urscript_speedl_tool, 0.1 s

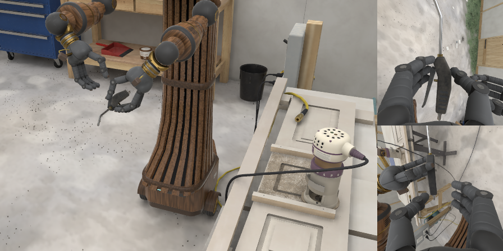R -291 576 1403, 61 72 -34, -72 68 15, 46, tips 0 -32 145, 23 31 147, 0 31 147, -23 31 147. L -221 621 1317, -70 70 -14, -70 -65 31, 37, tips 0 30 145, 23 -19 146, 0 -25 147, -23 -29 147. Camera 1611, 1 47 88, 100 -3 0

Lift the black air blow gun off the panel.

speedl(in_tool([-0.009, -0.024, 0.025, -0.05, -0.07, 0.10]), a=5) # right
rq_move(161) # right
set_thumb([0.000, 0.000, 0.000]) # right
set_index([0.000, 0.000, 0.000]) # right
set_middle([0.000, 0.000, 0.000]) # right
set_ring([0.000, 0.000, 0.000]) # right
speedl(in_tool([0.012, 0.048, 0.049, -0.12, 0.03, -0.03]), a=5) # left
rq_move(210) # left
set_thumb([0.000, 0.000, 0.000]) # left
set_index([0.000, 0.000, 0.000]) # left
set_middle([0.000, 0.000, 0.000]) # left
set_ring([0.000, 0.000, 0.000]) # left
